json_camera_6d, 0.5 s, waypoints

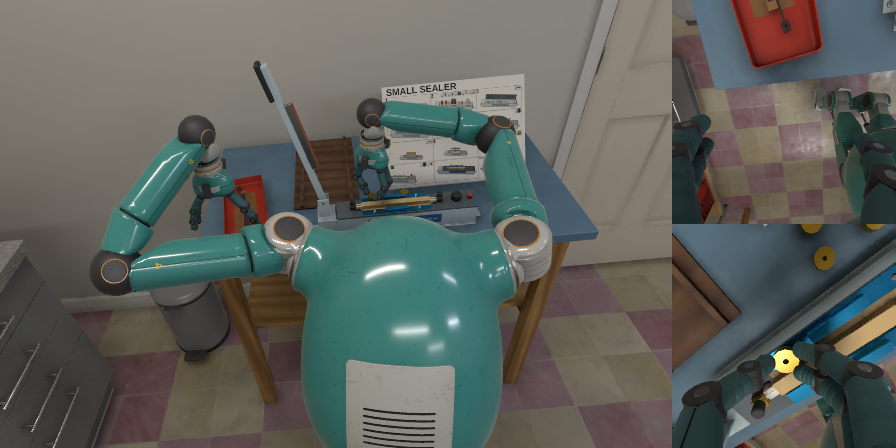R 99 -88 1200, 6 75 66, 85 31 -43, 15, tips 0 -16 146, 12 16 146, -12 16 146. L -258 -4 1024, 8 75 66, 99 2 -13, 126, tips 0 75 145, 12 -74 147, -12 -74 147. Base. Camera 826, -8 -75 -66
{"right": {"position": [0.099, -0.088, 1.200], "rotation": [0.529, -0.583, 0.617, 0.846, 0.312, -0.432], "gripper": 0.015, "thumb": [0.000, -0.016, 0.146], "index": [0.012, 0.016, 0.146], "middle": [-0.012, 0.016, 0.146]}, "left": {"position": [-0.258, -0.004, 1.024], "rotation": [0.112, -0.664, 0.740, 0.991, 0.017, -0.135], "gripper": 0.126, "thumb": [0.000, 0.075, 0.145], "index": [0.012, -0.074, 0.147], "middle": [-0.012, -0.074, 0.147]}, "base": [0.000, 0.000, 0.000]}

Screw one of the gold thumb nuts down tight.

{"right": {"position": [0.100, -0.086, 1.203], "rotation": [0.937, -0.267, 0.224, 0.343, 0.599, -0.723], "gripper": 0.000, "thumb": [0.000, -0.009, 0.142], "index": [0.012, 0.011, 0.144], "middle": [-0.012, 0.011, 0.145]}, "left": {"position": [-0.258, -0.004, 1.024], "rotation": [0.112, -0.664, 0.740, 0.991, 0.017, -0.135], "gripper": 0.126, "thumb": [0.000, 0.075, 0.145], "index": [0.012, -0.074, 0.147], "middle": [-0.012, -0.074, 0.147]}, "base": [0.000, 0.000, 0.000]}
